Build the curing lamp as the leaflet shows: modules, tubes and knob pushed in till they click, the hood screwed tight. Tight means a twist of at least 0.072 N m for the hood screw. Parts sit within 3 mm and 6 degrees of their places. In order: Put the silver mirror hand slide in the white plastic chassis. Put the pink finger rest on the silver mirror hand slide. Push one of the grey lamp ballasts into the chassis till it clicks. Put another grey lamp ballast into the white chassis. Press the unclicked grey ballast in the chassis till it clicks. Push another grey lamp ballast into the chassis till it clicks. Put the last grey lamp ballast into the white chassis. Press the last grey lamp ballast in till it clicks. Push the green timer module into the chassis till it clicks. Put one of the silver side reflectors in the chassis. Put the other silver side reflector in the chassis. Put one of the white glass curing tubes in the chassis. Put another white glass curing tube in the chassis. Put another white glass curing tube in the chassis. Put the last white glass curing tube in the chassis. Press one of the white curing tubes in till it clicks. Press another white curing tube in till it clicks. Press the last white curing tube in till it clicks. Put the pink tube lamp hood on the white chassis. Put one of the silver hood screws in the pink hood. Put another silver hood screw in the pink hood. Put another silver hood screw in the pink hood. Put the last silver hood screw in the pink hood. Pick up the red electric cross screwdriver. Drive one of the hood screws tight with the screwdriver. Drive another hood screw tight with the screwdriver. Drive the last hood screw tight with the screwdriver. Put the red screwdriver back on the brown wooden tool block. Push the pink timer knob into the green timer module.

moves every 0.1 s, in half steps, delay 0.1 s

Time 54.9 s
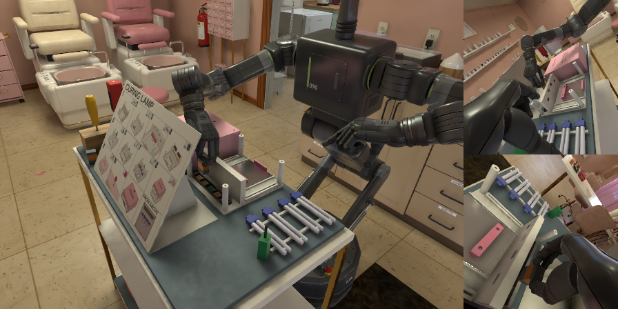C532 R484619433486598490559500419022t515528624i523565626m507565625r490543556l478542551e488597526 L569595403463591520580542457065t515509624i515401626m506457574r490460566l478461560e676571406

R504534504494502501500t505541481i497477491m498479490
R502526504
R502520504
R502514504
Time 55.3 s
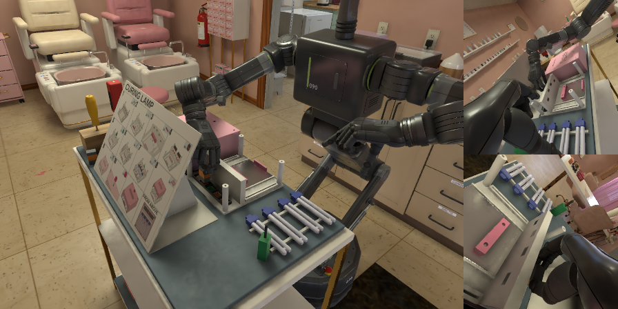C532 R484626433485598487559498419022t515528624i525564625m506565625r490543556l478542551e489602529 L569595403463591520580542457065t515509624i515401626m506457574r490460566l478461560e676571406

R502512504t506541480
R500510502
R500514502
R500514502
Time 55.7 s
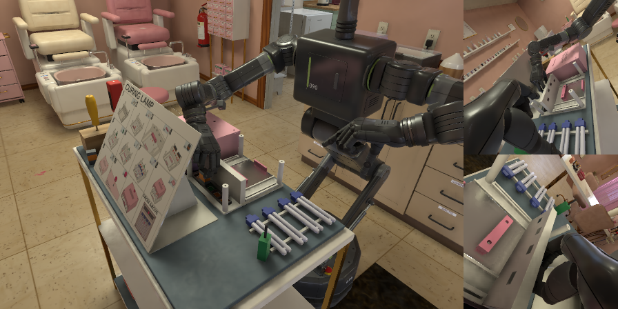C532 R484629433485598487558498419022t515528624i525564625m506565625r490543556l478542551e489604529 L569595403463591520580542457065t515509624i515401626m506457574r490460566l478461560e676571406

R502520504500500500500
R500526504
R500532504e499508506
hold
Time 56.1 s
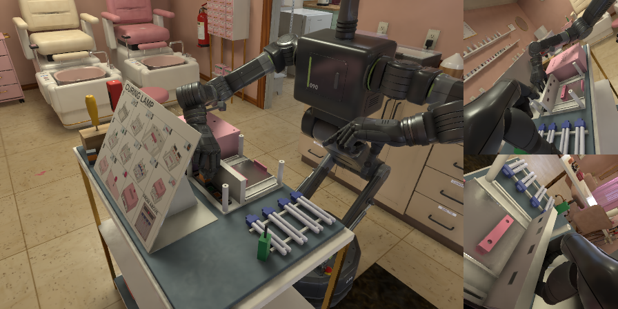C532 R484629433484598485558497419021t514528624i525564625m506565625r490543556l478542551e490604530 L569595403463591520580542457065t515509624i515401626m506457574r490460566l478461560e676571406

hold
R500518504
R500508504
R500504504
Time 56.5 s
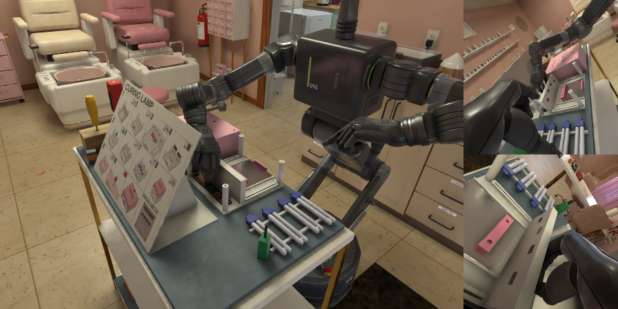C532 R484629433484598486558497419021t514528624i524564625m506565625r490543556l478542551e489604530 L569595403463591520580542457065t515509624i515401626m506457574r490460566l478461560e676571406

R500500504
hold
hold
R500500502t502522493i498489497m499489496
Rt499500500i500499500m500499500
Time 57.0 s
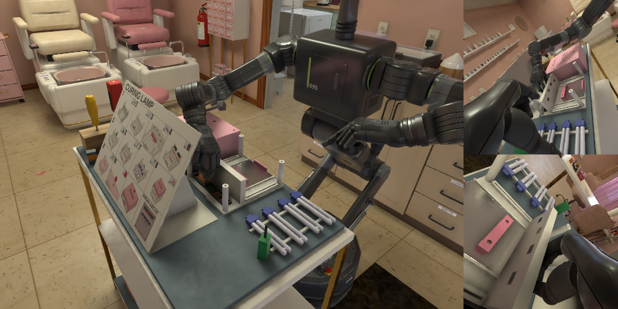C532 R484629433485598486558498419021t515528624i525564625m506565625r490543556l478542551e489603530 L569595403463591520580542457065t515509624i515401626m506457574r490460566l478461560e676571406

Rt500499500i500501500m500501500
Rt500499500i500502500m500501500
R500500502t500499500i500502500m500502500
R500492502t500498500i500502500m500503500
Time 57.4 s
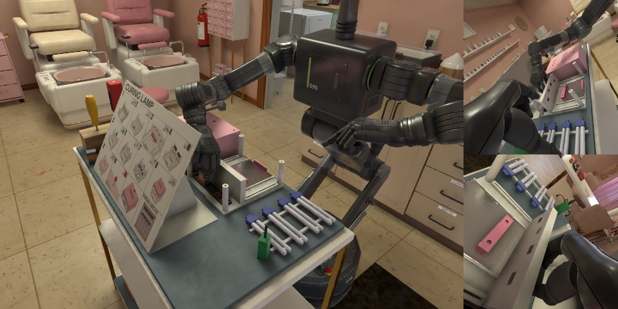C532 R484629433485598486558498419026t514525624i525566626m506567626r490543556l478542551e489603530 L569595403463591520580542457065t515509624i515401626m506457574r490460566l478461560e676571406

R500470502t501494499i500506499m500507499r500498504l501498502
R500446504t501496500i499505500m500504500l500499503
R495428514498506500500t501498500i499503500m500502500r500498507l501498505
R486420529496514500500t500501500l500499504
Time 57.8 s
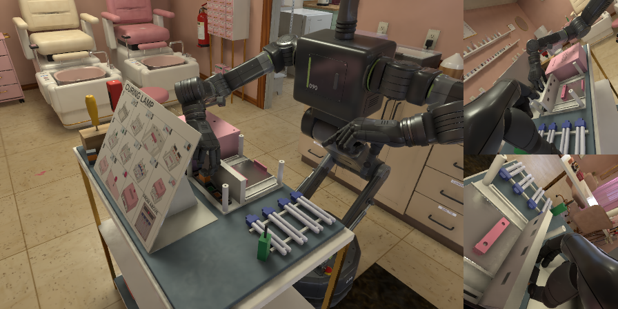C532 R484624433485598486558498419036t515521624i524571625m506572625r490541559l478540553e488601529 L569595403463591520580542457065t515509624i515401626m506457574r490460566l478461560e676571406

R467426555494530499500t500501500r500500504l500500502
R453442576490542499500r500500502l500500502
R444454590490548499500r500500502
R438462589490550499500l500500502
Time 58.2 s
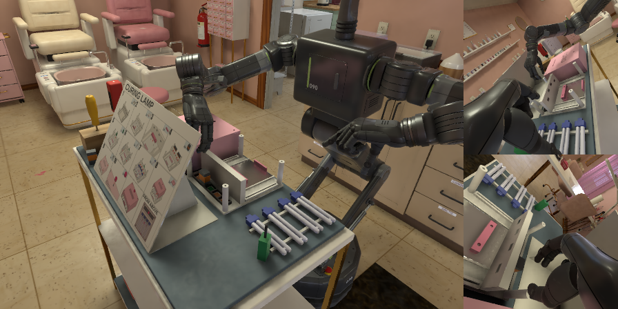C532 R477609445481597485538493408036t515521624i524572625m506572626r490540564l478540557e482598544 L569595403463591520580542457065t515509624i515401626m506457574r490460566l478461560e676571406

R429472582488552499500
R421484578488554499500l501500501
R415494575488552499500l501499501
R412498573490552499500
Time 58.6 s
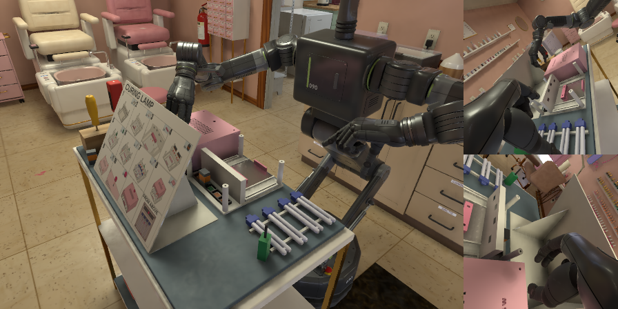C532 R464604459477596485506486401036t515521624i524572625m506572626r490540565l478540559e481599557 L569595403463591520580542457065t515509624i515401626m506457574r490460566l478461560e676571406

R408504568490552499500
R406512562490552499500
R405524554490548501500
R404532546490546501500
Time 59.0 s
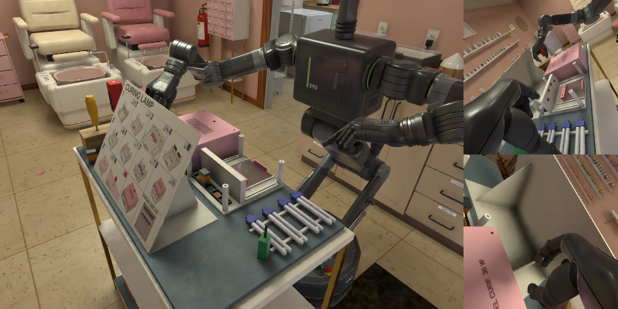C532 R445605473473595487470478407036t515521624i524572625m506572626r490540566l479539560e482600569 L569595403463591520580542457065t515509624i515401626m506457574r490460566l478461560e676571406

R406536540490542501500
R411538537492540501500e505510506
R429530528494532501500
R448522522496524500500
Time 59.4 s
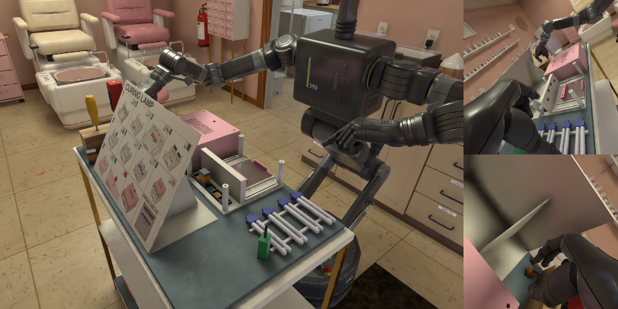C532 R425612482469594489443472423036t515521624i524572625m506572626r490540566l479539560e484603572 L569595403463591520580542457065t515509624i515401626m506457574r490460566l478461560e676571406

R473512512498512500500
hold
hold
hold
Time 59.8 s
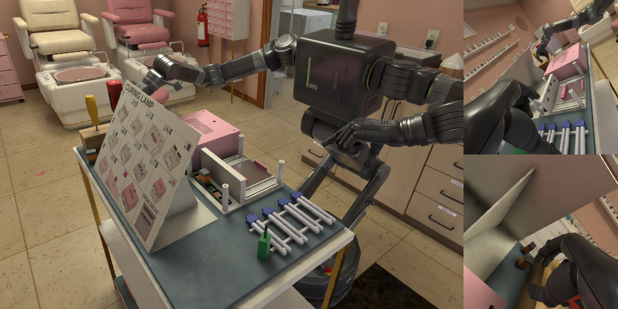C532 R418616485468594491435471430036t515521624i524572625m506572626r490540566l479539560e484604571 L569595403463591520580542457065t515509624i515401626m506457574r490460566l478461560e676571406

hold
R481512486
R460526473
R449536462
R449536462
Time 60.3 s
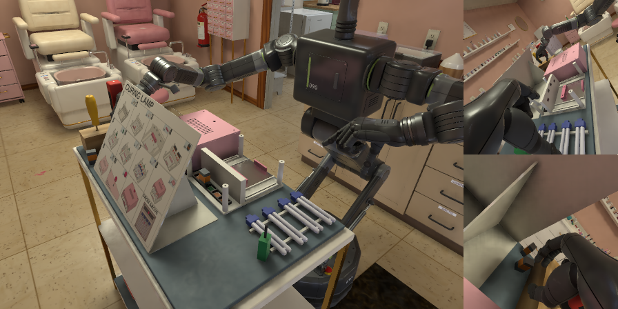C532 R414618482468594491435471430036t515521624i524572625m506572626r490540566l479539560e484604567 L569595403463591520580542457065t515509624i515401626m506457574r490460566l478461560e676571406

R451536464
R457536468
R472540480
R487538491
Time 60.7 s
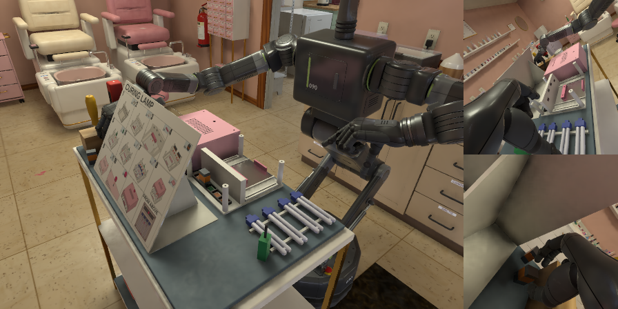C532 R404626474468594491435472429036t515521624i524572625m506572626r490540566l479539560e483603555 L569595403463591520580542457065t515509624i515401626m506457574r490460566l478461560e676571406

R496526500
hold
hold
hold
